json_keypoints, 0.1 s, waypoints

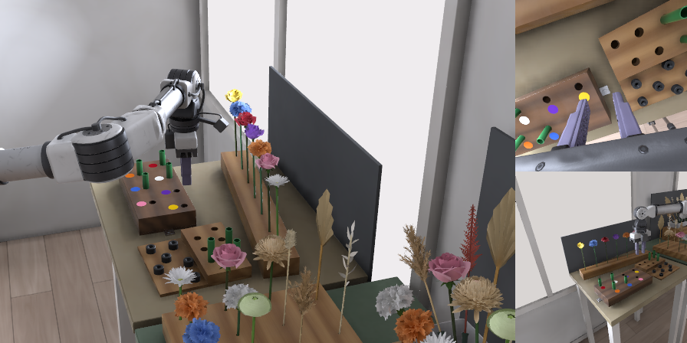R 733 226 153, 0 1 -100, 2 -100 -1, 32. Camera 678 -1294 927, 13 88 -45, 99 -14 1
{"arm": {"points": [733.9, 225.4, 273.4, 733.0, 252.4, 153.6, 733.9, 200.4, 153.2]}}

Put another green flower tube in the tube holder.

{"arm": {"points": [782.3, 138.8, 253.4, 781.1, 164.7, 133.4, 782.3, 112.8, 133.4]}}
